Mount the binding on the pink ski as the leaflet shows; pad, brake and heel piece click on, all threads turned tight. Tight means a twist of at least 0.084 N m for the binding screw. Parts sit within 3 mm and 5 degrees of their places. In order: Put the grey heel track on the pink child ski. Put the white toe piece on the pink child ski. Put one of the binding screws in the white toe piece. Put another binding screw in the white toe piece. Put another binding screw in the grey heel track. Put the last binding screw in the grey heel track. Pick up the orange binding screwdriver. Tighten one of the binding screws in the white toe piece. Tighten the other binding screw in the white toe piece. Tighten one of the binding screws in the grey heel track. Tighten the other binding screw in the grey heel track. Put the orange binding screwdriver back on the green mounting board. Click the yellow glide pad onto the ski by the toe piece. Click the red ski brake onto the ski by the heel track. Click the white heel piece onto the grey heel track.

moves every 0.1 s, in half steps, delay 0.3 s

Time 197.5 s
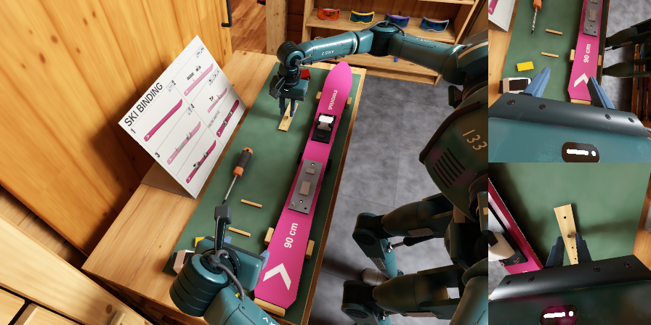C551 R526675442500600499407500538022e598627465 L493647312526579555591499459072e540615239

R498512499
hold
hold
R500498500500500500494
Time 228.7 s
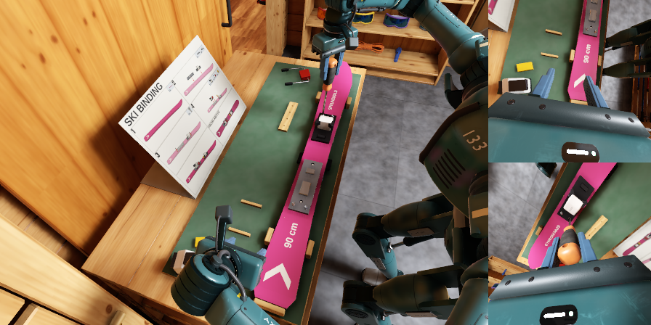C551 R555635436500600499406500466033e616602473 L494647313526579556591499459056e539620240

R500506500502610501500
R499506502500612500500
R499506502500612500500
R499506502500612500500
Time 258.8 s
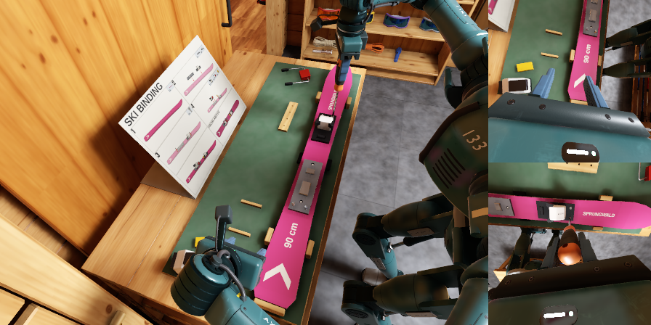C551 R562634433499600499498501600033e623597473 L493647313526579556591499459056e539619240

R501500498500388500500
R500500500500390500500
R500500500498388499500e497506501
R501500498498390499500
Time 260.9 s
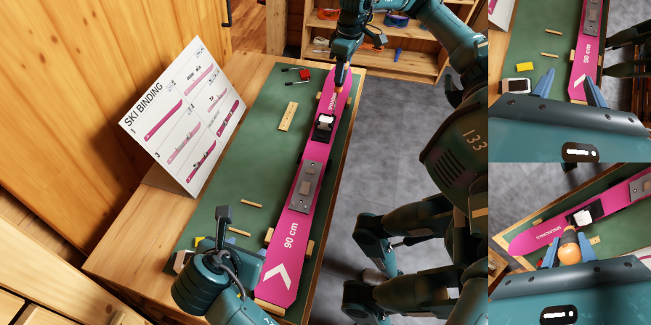C551 R562635433500600500434500425033e620604474 L494647313526579556591499459056e539619240

R500506500500612500500
R500506500500610500500
R499506502500610500500
R499506502500612500500
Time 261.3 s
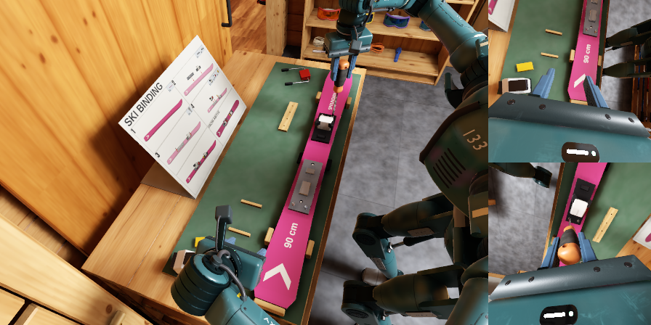C551 R562635433500600499400500496033e621602474 L494647313526579556591499459056e539619240

R499506502500610500500e507490499
R500506500500610500500
R502506501500610500500
R502506501500612500500
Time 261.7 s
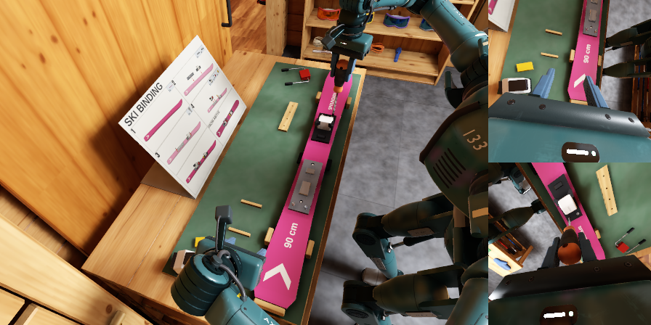C551 R562635433499600499427500569033e622600474 L494647313526579556591499459056e539619240

R502506501500612500500e505488498
R500506500500612500500
R500506500500610500500
R500506500500610500500
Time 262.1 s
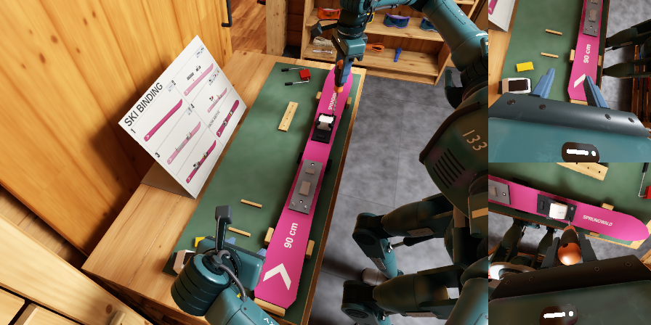C551 R562635433499600500499500600033e623599474 L494647313526579556591499459056e539620240

R502506501500610500500
R502506501500610500500e507490499
R502506501500612500500
R500506500500612500500
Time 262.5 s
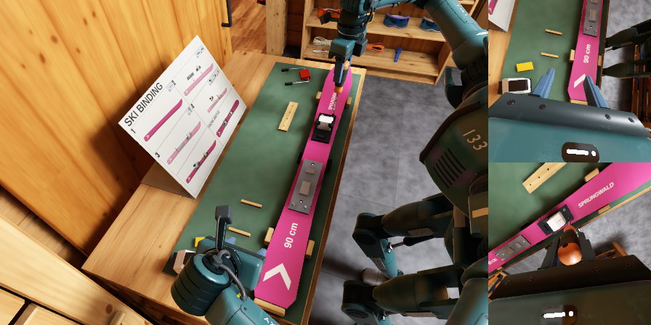C551 R562635433499600501572500570033e624596473 L494647313526579556591499459056e539619240

R500506500500610500500
R500504500500602500500e504488497
R500498500500550500500
R500490500498490499500
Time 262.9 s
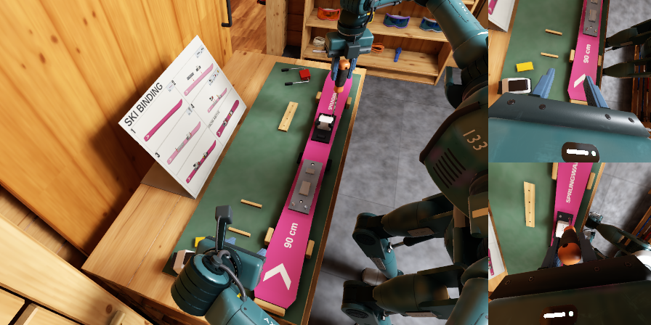C551 R562635433500600501600500497033e624594473 L494647313526579556591499459056e539619240

R500488500498438499500
R500496500500406500500
R499500502499394502500
R499500502500390500500e499506502
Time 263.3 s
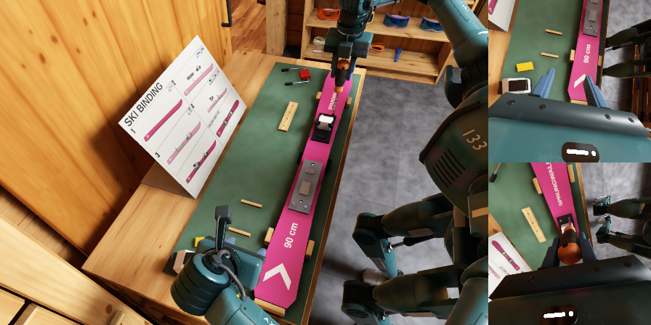C551 R562634433500600500592500462033e625593472 L493647313526579556591499459056e539619240

R499500502500388500500
R498500499500388500500
R498500499499392502500
R498500499499392502500e499508502
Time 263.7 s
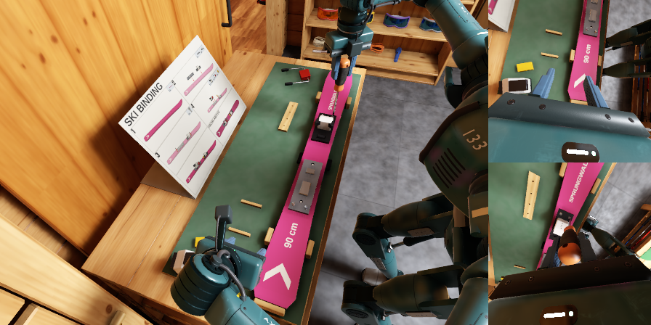C551 R562634433500600500594500535033e624595473 L493647313526579556591499459056e539619240

R500500500500390500500
R500500500500390500500
R500500500500390500500
R500500500500390500500e497506501
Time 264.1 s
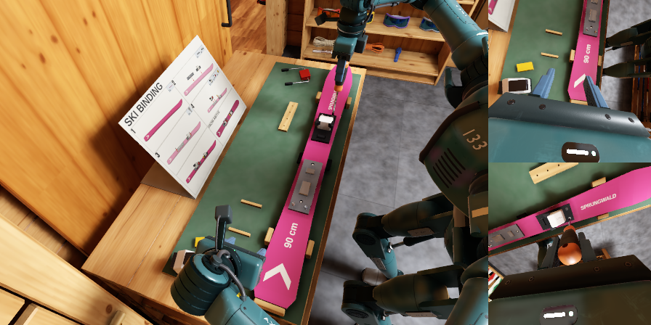C551 R562634433499600500537501593033e623597473 L493647313526579556591499459056e539619240

R499500497498390499500
R499500497498388499500
R500500500500390500500
R500498500499390502500e498502499
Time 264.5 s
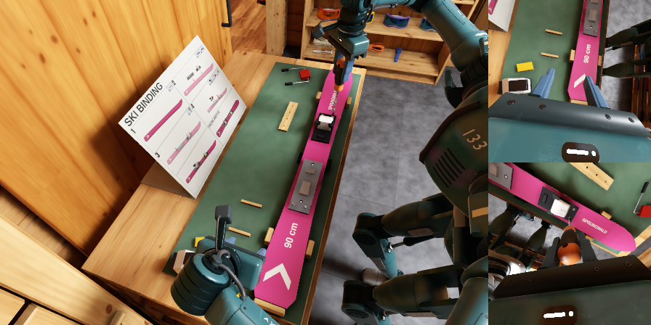C551 R562634433499600500458500591033e623599474 L493647313526579556591499459056e539619240

R501500498500390500500
R501500498500390500500
R501500498500388500500
R502500501498390499500
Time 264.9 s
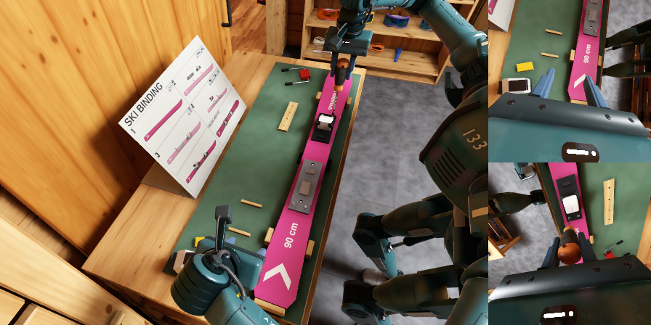C551 R562634433500600499405500530033e622601474 L493647313526579556591499459056e539619240

R502500501498390499500e497508501
R500502500500394500500
R501508498500418500500
R501514498500450500500
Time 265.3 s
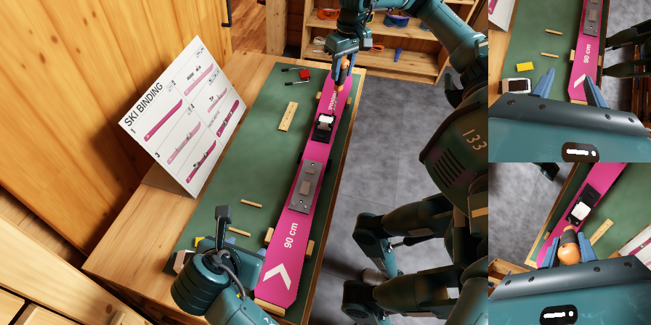C551 R562634433500600499413500450033e620603474 L493647313526579556591499459056e539619240

R500510500500476500500
R500508500
hold
hold
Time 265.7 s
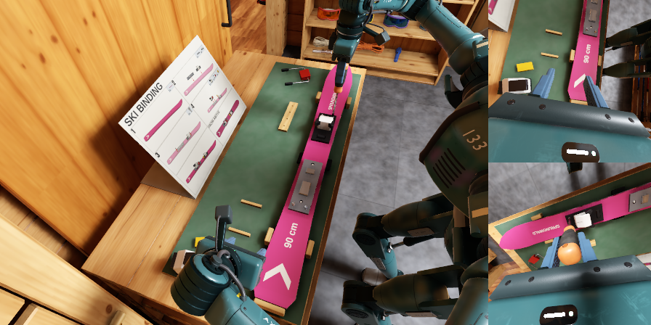C551 R562635433501600500457500410033e620605474 L494647313526579556591499459056e539619240

R500508500500544500500e506494501
R500508500500590500500e508494502
R500508500500610500500e508496502
R497508501498610499500e506496501
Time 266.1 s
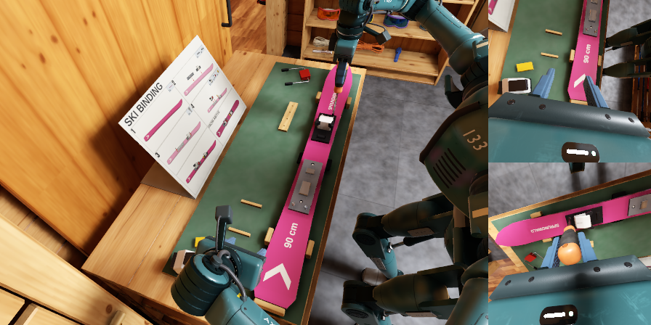C551 R562635433501600500458500409033e620605474 L494647313526579556591499459056e539619240

R497508501498608499500e507490499
R500508500500610500500
R500508500500610500500
R499508502500610500500
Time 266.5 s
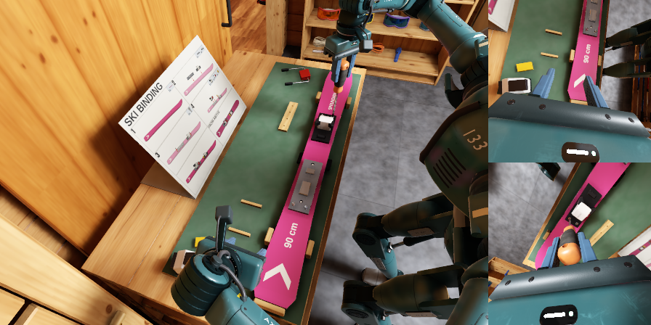C551 R562635433500600499406500466033e621603474 L494647313526579556591499459056e539619240

R499508502500610500500
R499508502500610500500
R500508500500610500500e509488500
R502508501500612500500
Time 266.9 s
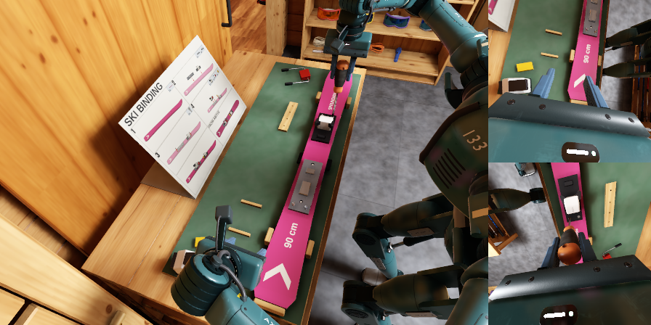C551 R562635433500600499410500544033e622602474 L494647313526579556591499459056e539620240

R502508501500610500500
R501508503498610499500
R500508500498610499500
R500508500500612500500e505488498
